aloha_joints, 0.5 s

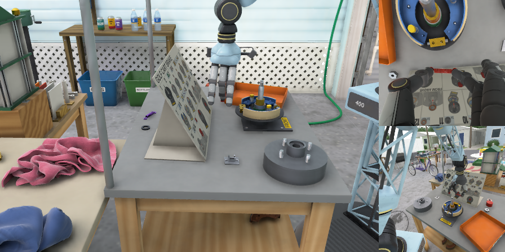R joints 48 24 22 111 -11 47 -73, 575 -297 133, 0 0 -100, 60 80 0, 44, tips 0 -33 176, 30 100 175, 0 34 178, -30 101 174. Torso joints 449. Base. Camera 1135 708 555, -35 -83 -44, -92 39 -1
[0.834, 0.412, 0.379, 1.938, -0.199, 0.827, -1.276, 0.29, 0.000, -0.033, 0.176, 0.030, 0.100, 0.175, 0.000, 0.034, 0.178, -0.030, 0.101, 0.174, 0.449, 0.000, 0.000, 0.000]

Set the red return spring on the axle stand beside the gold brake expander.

[0.746, 0.371, 0.297, 1.970, -0.143, 0.817, -0.908, 0.19, 0.000, -0.022, 0.174, 0.030, 0.099, 0.175, 0.000, 0.021, 0.175, -0.030, 0.101, 0.174, 0.449, 0.000, 0.000, 0.000]
